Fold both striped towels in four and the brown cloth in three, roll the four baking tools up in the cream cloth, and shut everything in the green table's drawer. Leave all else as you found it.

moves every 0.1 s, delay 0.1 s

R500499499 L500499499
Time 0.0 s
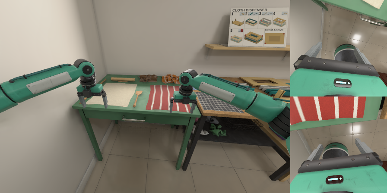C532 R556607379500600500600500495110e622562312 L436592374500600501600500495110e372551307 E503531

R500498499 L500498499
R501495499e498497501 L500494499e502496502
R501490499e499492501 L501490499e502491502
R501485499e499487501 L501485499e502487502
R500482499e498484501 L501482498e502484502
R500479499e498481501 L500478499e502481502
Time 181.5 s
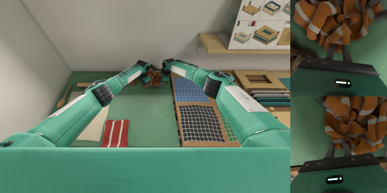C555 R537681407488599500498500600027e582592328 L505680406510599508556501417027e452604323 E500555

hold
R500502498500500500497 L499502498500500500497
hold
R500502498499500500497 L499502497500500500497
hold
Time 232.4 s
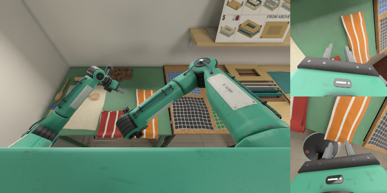C555 R498658301521595524581470551040e563579333 L462652367541590516582471451040e390628283 E500555

hold
hold
R502499499
hold
hold
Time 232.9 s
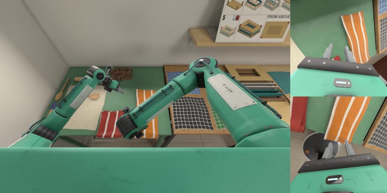C555 R498658301521595524581470550040e563579334 L462652367541590516582471451040e390628283 E500555

R503499499500499501515 L500498497501501500516
R513497499501493503500 L496495486504504502500
R523496499502487505500e528485503 L491492475508508504500
R526496499503485506500e532484502 L491492469510510505500
R524497498503484506500e533485501 L493493470510510505500
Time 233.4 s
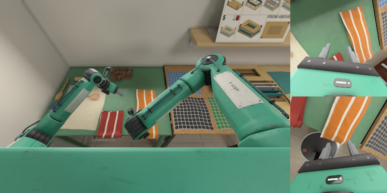C555 R506657301511595529574473562055e573575334 L459650359539590521578480440056e383627276 E500555

R518498498503484505500e527486501 L497496472510510506500
R514498499504485504500 L500497474510511506500
R511499499505487502500 L501499475510511506500
R509500498507488500500 L502499476511511507500
R508500497508488498500 L503500477512512507500
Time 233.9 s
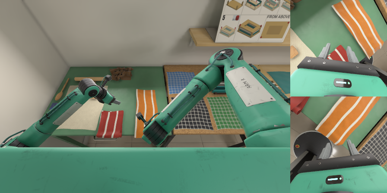C555 R513657301497593537557471577055e581570334 L458649345533589531566502425056e374624267 E500555

R509500497508488498500 L504500478511512507500
R509501497508488499500 L505501478511511507500
R508502497508488499500e501505499 L506501478511511507500
R508502497508488498500e508513497 L505501479511511507500
R508502497508489498500e513518495 L506502479511512508500
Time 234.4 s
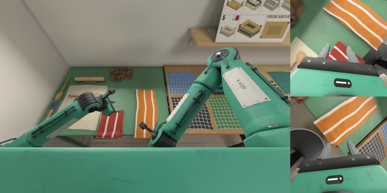C555 R516657300491587548540459582055e579570335 L460650336530586542549524416056e370622261 E500555

R507502496509489499500e514519495 L506502479512512508500
R506502496509488499500e514518494 L507502478512511507500
R506503496508488499500e515517493 L507503478511511507500
R505504496508488499500e515516493 L508503478511511507500
R504504496508488499500e513514493 L508503478511511507500
